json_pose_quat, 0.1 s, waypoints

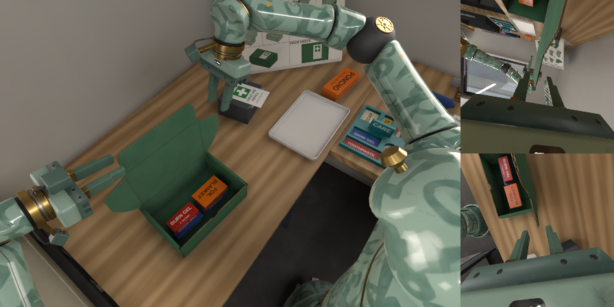R 595 -175 225, 3 28 -96, 99 -11 0, 34. L 627 110 260, -11 -96 -24, 99 -11 -1, 30. Base. Camera 261 198 724, 36 -44 -82, -80 -60 -2
{"right": {"position": [0.595, -0.175, 0.225], "rotation": [0.096, -0.738, -0.659, -0.106], "gripper": 0.034}, "left": {"position": [0.627, 0.110, 0.260], "rotation": [0.407, 0.583, 0.530, -0.462], "gripper": 0.030}, "base": [0.000, 0.000, 0.000]}

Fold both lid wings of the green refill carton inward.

{"right": {"position": [0.596, -0.175, 0.225], "rotation": [0.096, -0.739, -0.659, -0.104]}, "left": {"position": [0.626, 0.097, 0.257]}, "base": [0.000, 0.000, 0.001]}
